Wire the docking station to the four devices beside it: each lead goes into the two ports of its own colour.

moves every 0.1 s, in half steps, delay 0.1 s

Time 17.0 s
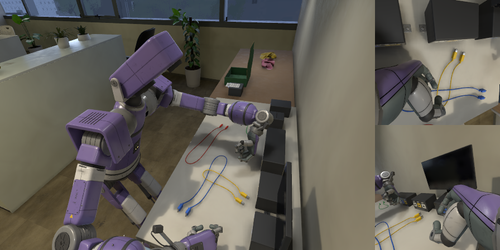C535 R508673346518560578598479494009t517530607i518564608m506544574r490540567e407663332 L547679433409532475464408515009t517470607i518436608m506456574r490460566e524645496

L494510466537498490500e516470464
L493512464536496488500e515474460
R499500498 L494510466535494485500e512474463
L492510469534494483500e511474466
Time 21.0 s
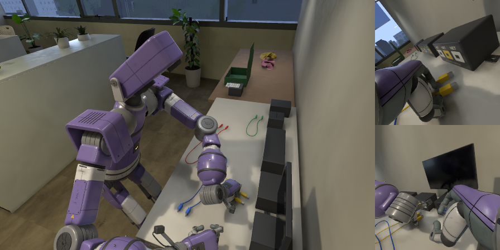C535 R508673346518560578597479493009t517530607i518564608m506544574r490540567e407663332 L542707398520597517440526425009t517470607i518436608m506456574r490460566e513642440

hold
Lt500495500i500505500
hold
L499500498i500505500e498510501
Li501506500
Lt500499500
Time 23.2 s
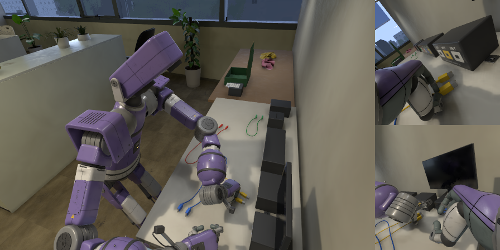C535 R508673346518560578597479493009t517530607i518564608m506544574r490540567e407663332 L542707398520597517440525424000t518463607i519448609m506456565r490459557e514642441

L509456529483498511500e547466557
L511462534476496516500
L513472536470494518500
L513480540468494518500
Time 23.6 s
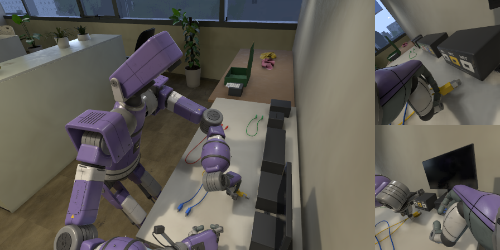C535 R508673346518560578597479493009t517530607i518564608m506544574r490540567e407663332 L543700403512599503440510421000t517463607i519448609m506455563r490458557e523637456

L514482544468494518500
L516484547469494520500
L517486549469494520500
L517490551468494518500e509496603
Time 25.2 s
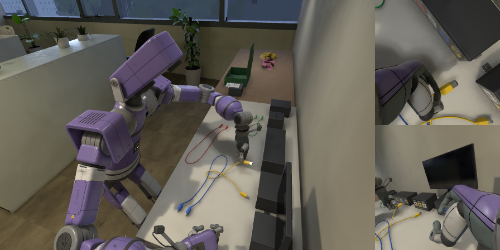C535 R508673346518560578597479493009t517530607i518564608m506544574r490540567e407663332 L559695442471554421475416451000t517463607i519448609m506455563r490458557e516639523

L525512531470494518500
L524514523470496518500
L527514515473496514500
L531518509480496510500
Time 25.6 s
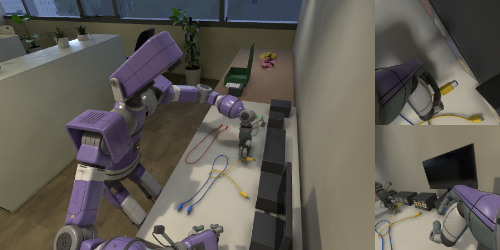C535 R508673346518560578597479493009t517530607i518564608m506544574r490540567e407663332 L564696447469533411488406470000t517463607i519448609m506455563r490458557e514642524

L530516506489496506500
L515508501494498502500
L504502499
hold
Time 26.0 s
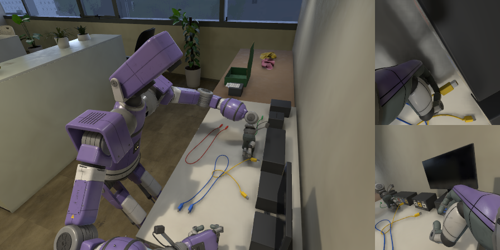C535 R508673346518560578597479493009t517530607i518564608m506544574r490540567e407663332 L568698447469527409490404475000t517463607i519448609m506455563r490458557e515645521

L500500500
L504500500504502499500
L512500498511504496500
L517500494513506495500
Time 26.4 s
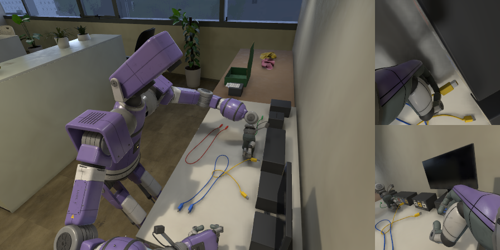C535 R508673346518560578597479493009t517530607i518564608m506544574r490540567e407663332 L568698447469529409489404473000t517463607i519448609m506455563r490458557e516644520

L520500490
L517500494
hold
hold
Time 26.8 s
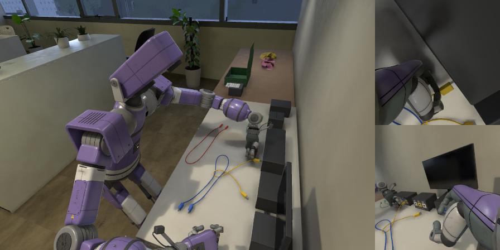C535 R508673346518560578597479493009t517530607i518564608m506544574r490540567e407663332 L572699446467534412487406469000t517463607i519448609m506455563r490458557e518644516

hold
L509500496
L516500492502502499500
L520500490
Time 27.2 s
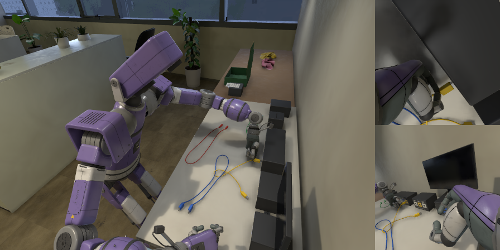C535 R508673346518560578597479493009t517530607i518564608m506544574r490540567e407663332 L573699446467534412487406469000t517463607i519448609m506455563r490458557e519644514

L520498490500500500500
L519498493
L517498494i505520484r500499499
L517498494
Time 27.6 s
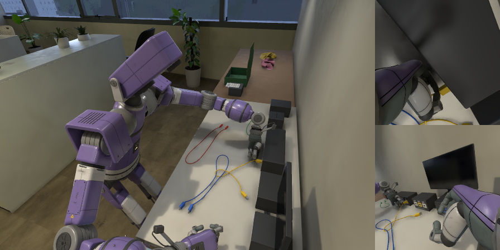C535 R507673346518560578597479493009t517530607i518564608m506544574r490540567e407663332 L574699445466534412487406468000t516462606i519447610m506455563r490457556e520644511

hold
hold
L519496493
L521496492
L520496490
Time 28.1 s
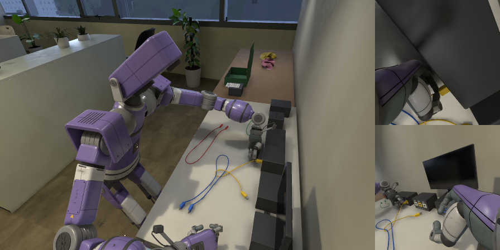C535 R507672346518560578597478493009t517530607i518564608m506544574r490540567e407663332 L574699445466534412488406468000t515462606i519447610m506455563r490457556e520644510

hold
hold
L513498495
L504498499
L500500500
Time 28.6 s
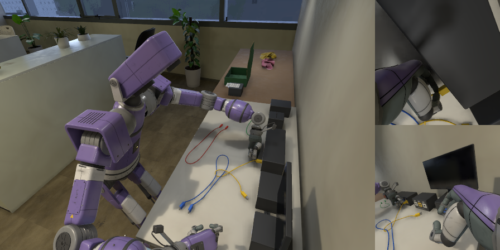C535 R508673346518560578597479493009t517530607i518564608m506544574r490540567e407663332 L574699445467534412487406468000t516462606i519448610m506455563r490457556e520644512

L498500501
L498500501
hold
hold
hold
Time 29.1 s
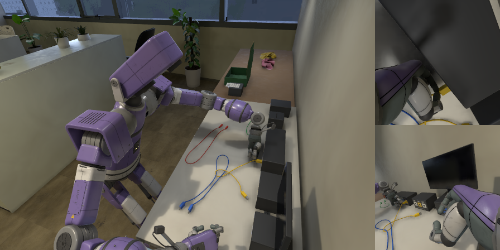C535 R508673346518560578598479493009t517530607i518564608m506544574r490540567e407663332 L574699445467534412487406469000t517462606i519448610m506455563r490457556e519644513

hold
L498500501
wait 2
Lt503483489i504517486r500500501
Lt502492495i502506492m500500502r500502504
Lt501503499i499493497m500501508r500500506
L499500503t501508501i499489498m500502508r500502508
Lt500509502i498488500m500501508r500502507
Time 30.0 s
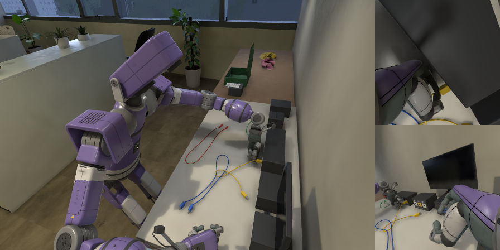C535 R508673346518560578597479493009t517530607i518564608m506544574r490540567e407663332 L574699445467534412487406469000t518463605i519444606m507457568r490458561e519644513

Lt500506501m500501503
Lt500501500i499492502m500499502
Li499493502
hold
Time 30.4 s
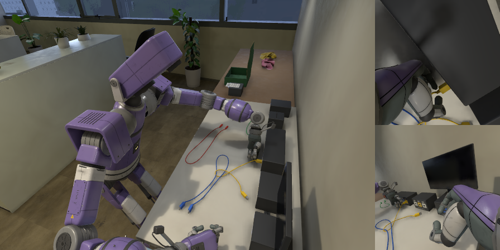C535 R508673346518560578597479493009t517530607i518564608m506544574r490540567e407663332 L574698445467534412486406468008t518470607i518437608m507457574r490460566e519644513

Li499494501
L502502516
L503492537
L499482543503502497500
L488472526513506489500i500499500
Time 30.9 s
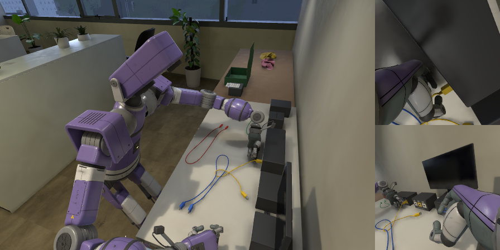C535 R508673346518560578598479493009t517530607i518564608m506544574r490540567e407663332 L574697450467535412486406468011t518470607i517432608m507456574r490460566e518642517

L481470501523510481500i501503500e497466531
L477476485528512477500i501504500
L476480477529512476500
L478484470529512476500
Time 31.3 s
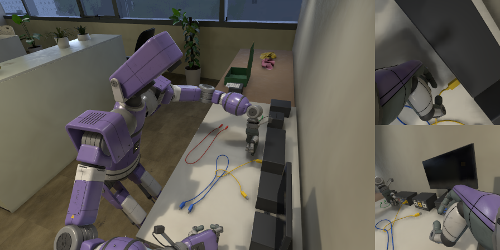C535 R508673346518560578598479493009t517530607i518564608m506544574r490540567e407664332 L570692450467553422471416455009t518470607i518435608m507456574r490460566e518636521

L478486464528512477500
L472490455528514477500
L471490451528512477500
L471492447529512474500
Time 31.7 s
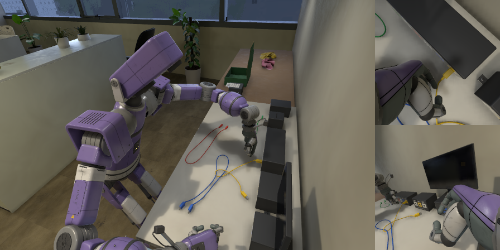C535 R508673346518560578597479493009t517530607i518564608m506544574r490540567e407664332 L564690441473575440451435441009t518470607i518435608m507456574r490460566e521634517

L472496444529512474500
L472500444528512477500
L472502442528512477500e523494431
L471502440528512477500
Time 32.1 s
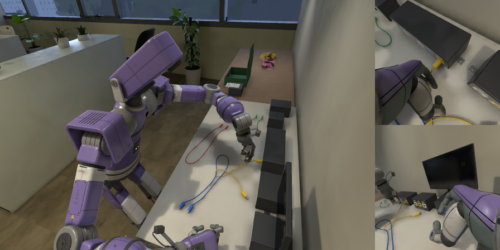C535 R508673346518560578598479493009t517530607i518564608m506544574r490540567e407663332 L560690432482588456438456436009t518470607i518435608m507456574r490460566e526634505

L474504442529512476500
L472510444529512476500
L475510445529512476500
L476512449528510477500
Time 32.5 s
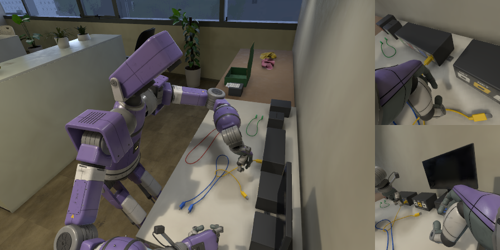C535 R508673346518560578598479493009t517530607i518564608m506544574r490540567e407663332 L554692420497598479425484435009t518470607i518435608m507456574r490460566e529634488

L478514453528510477500e501500412
L480516458528512477500
L485514465526512477500
L488514475522510479500
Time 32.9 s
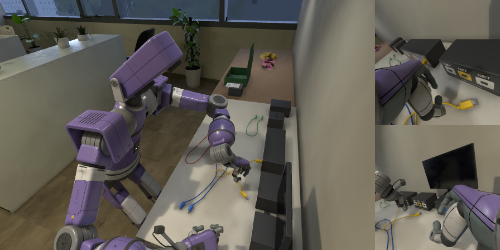C535 R508673346518560578598479493009t517530607i518564608m506544574r490540567e407664332 L551695411513599498420510441009t518470607i518435608m507456574r490460566e528635470

L491518482519508482500
L493522488518506487500
L495516491512504491500
L497508497505502496500
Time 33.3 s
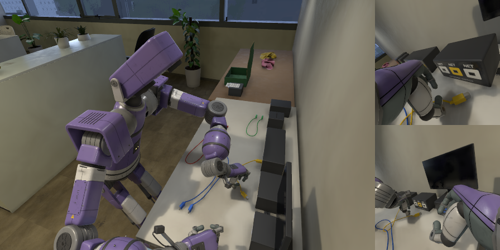C535 R508673346518560578598479493009t517530607i518564608m506544574r490540567e407663332 L550698409523597509419524447009t518470607i518435608m507456574r490460566e525637462

hold
L500502500
hold
L502512493500498500500
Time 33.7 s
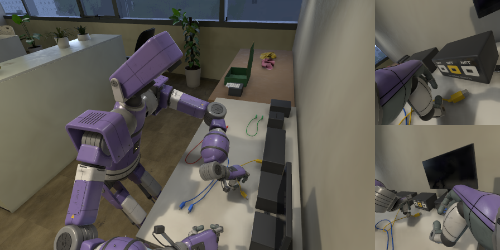C535 R508673346518560578597479493009t517530607i518564608m506544574r490540567e407663332 L550699409524597510419526447009t518470607i518435608m507456574r490460566e525637462

L505534485500494500500
L504546483500492500500
L503538490
L501520497
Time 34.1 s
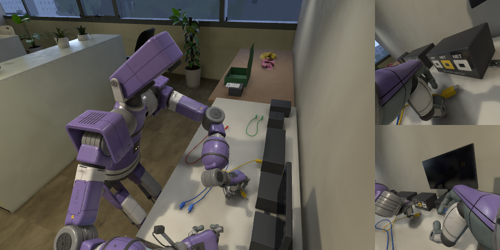C535 R508673346518560578598479493009t517530607i518564608m506544574r490540567e407664332 L550706406524597511421526444009t518470607i518435608m507456574r490460566e522642457

L500508500e499498496
hold
Li500501499
hold
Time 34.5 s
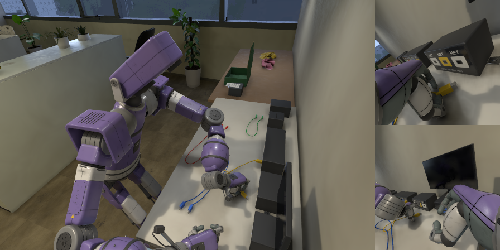C535 R508673346518560578597479493009t517530607i518564608m506544574r490540567e407663332 L550707406524597511421526444008t518470607i518436608m507456574r490460566e522642457

hold
Lt500501499
hold
L502500499
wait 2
Lt500500501
Lt500498501i500502501
L498500501t500495500i500505500
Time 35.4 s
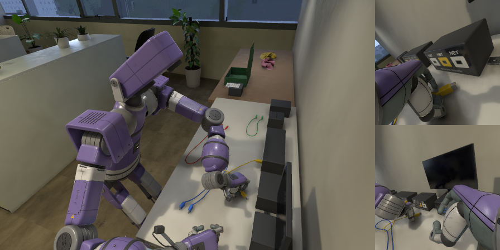C535 R508673346518560578597479493009t517530607i518564608m506544574r490540567e407663332 L551707406524597511421526444008t518469607i518437608m507456574r490460566e522642457

L496500501t500495500
Li501505500
Li501505500
Lt500498500i501505500
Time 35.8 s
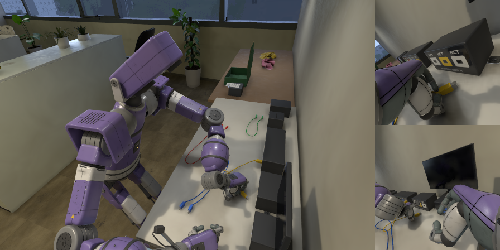C535 R508673346518560578597479493009t517530607i518564608m506544574r490540567e407663332 L550707406524597511421526444000t518465607i519443608m507456574r490460566e522642457

Lt500498500i500505500
Lt500497500i500504500
Lt500497500i500505499
Lt501498498i501503498r500500499
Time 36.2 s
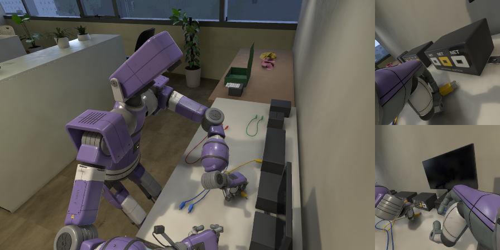C535 R508673346518560578597479493009t517530607i518564608m506544574r490540567e407663332 L550707406524597511421526444000t517463607i519447609m507457574r490460566e522642457

L500492500498498501500t501491494i502510493m500500498r500500497
L498468501491496505500t502484490i504515489m500500497
L497454503485494512500t502482488i503517487m500500497r500500497
L498460507479490519500m500500497r500500497
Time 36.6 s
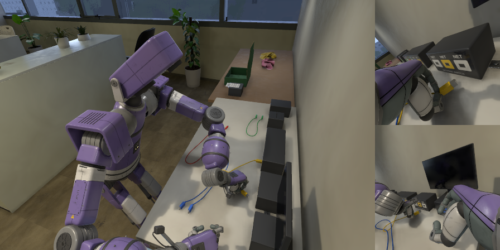C535 R508673346518560578597479493009t517530607i518564608m506544574r490540567e407663332 L550702406520598506422519441000t517463607i519448608m507456571r490460563e524639460

L500474506474488523500t503483489i504516488m500500497r500500497
L500480506472488523500t502487493i503513492m500500497r500500497e513490546
L498482507472490523500t502491495i502510494m500500497r500499497e511492547
L497484508474490523500m500500497r500499497e509498546
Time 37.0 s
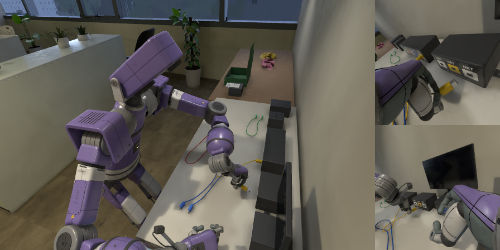C535 R508673346518560578597479493009t517530607i518564608m506544574r490540567e407663332 L549696407502599486426492433000t517463607i519448608m507456567r490459559e527637470

L497490508474488523500t501490495m500500497e506504545
L498490505472488521500m500500497r500499498
L498490505472488523500
L497492508474488523500m500499498r500499499
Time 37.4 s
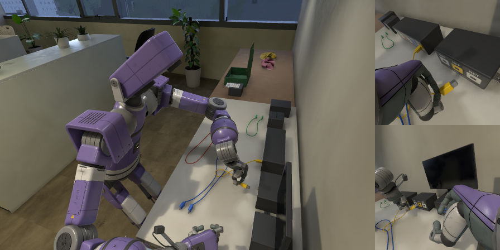C535 R508673346518560578597479493009t517530607i518564608m506544574r490540567e407663332 L547694408488594467436467431000t517463607i519448608m507456563r490458556e527639479

L497494508472488523500
L498498507472490523500
L498500507472490523500
L500500506472488523500
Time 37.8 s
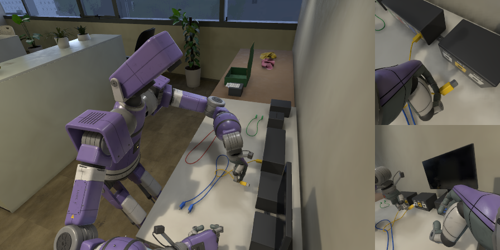C535 R508673346518560578597479493009t517530607i518564608m506544574r490540567e407663332 L546693408477582448448444435000t517463607i519448608m507455562r490458556e526642488

L500502504474488523500
L500504504474488523500
L501506504472488521500e488514537
L504506505472488521500
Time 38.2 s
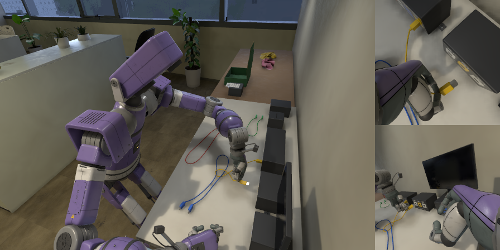C535 R508673346518560578597479493009t517530607i518564608m506544574r490540567e407663332 L546694408471566431464426444000t517463607i519448608m507455562r490458556e524645496

L506508504472490523500
L505508502474490523500
L507510502474488523500
L508510499474488521500
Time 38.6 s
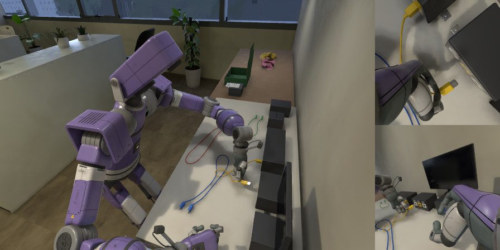C535 R508673346518560578597479493009t517530607i518564608m506544574r490540567e407663332 L547695408468547418482412457000t517463607i519448608m507455562r490458556e521649501

L511512500475490520500
L511512500477490517500
L514514497479492517500
L521516492483494513500t502490494r500499500
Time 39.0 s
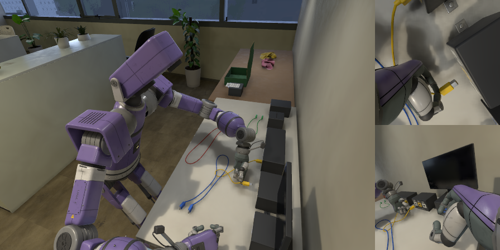C535 R508673346518560578597479493009t517530607i518564608m506544574r490540567e407663332 L550696408468531410494405469000t517463607i519448608m507455562r490458556e518654503

L522516491490496508500
L512508493
L504502499498498501500
L500500500
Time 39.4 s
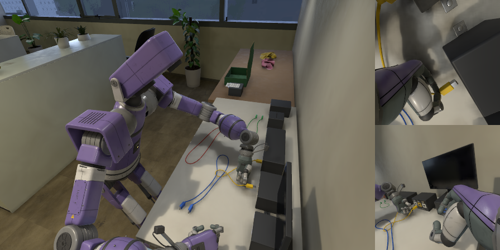C535 R508673346518560578597479493009t517530607i518564608m506544574r490540567e407663332 L553698406469525408498403474000t517463607i519448608m507455562r490457556e517656501

hold
L502500499501504497500
L506502498505516490500
L509502496506522487500
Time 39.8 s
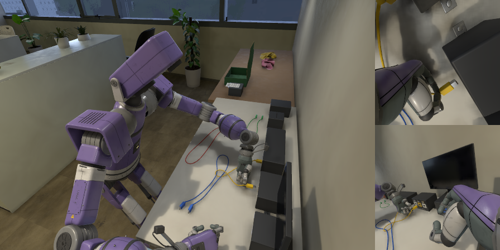C535 R508673346518560578597479493009t517530607i518564608m506544574r490540567e407663332 L553698406464528411492404473000t517463607i519448608m507455562r490457556e518655500

L506500498503516492500
hold
hold
L500500500
hold
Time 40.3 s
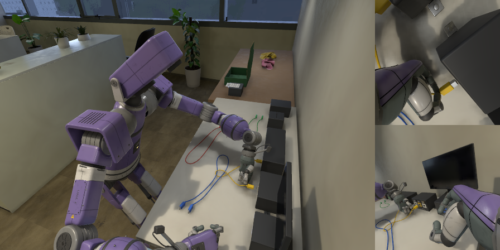C535 R508673346518560578597479493009t517530607i518564608m506544574r490540567e407663332 L554698406461530413489404472000t517463607i519448608m507455562r490457556e519654497

L503500497
L505500496502498499500
L511500496
L513500495
L509500496
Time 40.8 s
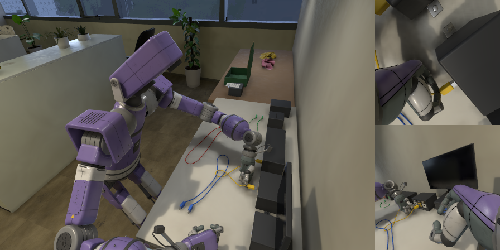C535 R508673346518560578597479493009t517530607i518564608m506544574r490540567e407663332 L555699405461530413489405472000t517463607i519448608m507455562r490457556e520654495

Li502510493
Lt502487493i503512492
Lt502485491i503514490
Lt502483490i503516489
Lt503482488i504517487
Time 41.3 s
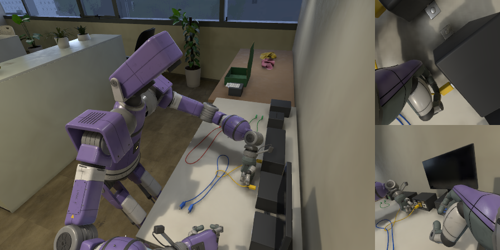C535 R508673346518560578597479493009t517530607i518564608m506544574r490540567e407663332 L556699405461530413489405471000t517463607i519448609m507455562r490457556e520654495

Lt503481487i504518486
L504498499t504480486i505519485
L511500494499496498500
L516500492498490494500
L521500492
L523498493
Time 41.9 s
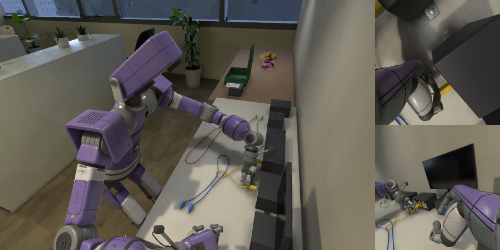C535 R508673346518560578597479493009t517530607i518564608m506544574r490540567e407663332 L557699404465531411489405472000t516463607i519448609m507455562r490457556e520654495

L525496493
L521496494
hold
hold
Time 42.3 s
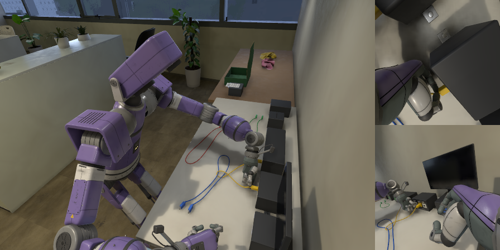C535 R507673346518560578597479493009t517530607i518564608m506544574r490540567e407663332 L558699404465531411489405471000t515462606i519447609m507455562r490457556e520654494

hold
L519496495
L523496493
hold
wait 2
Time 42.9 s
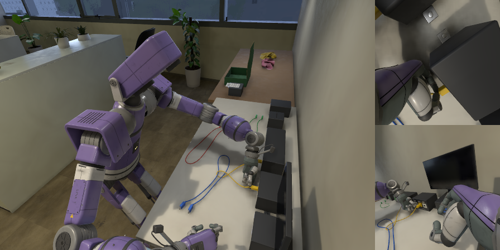C535 R507672346518560578597478493009t517530607i518564608m506544574r490540567e407663332 L558699404465531411489405471000t515462606i519447609m507455562r490457556e520654493

L512498498
L504498500
L500500500
L496500501
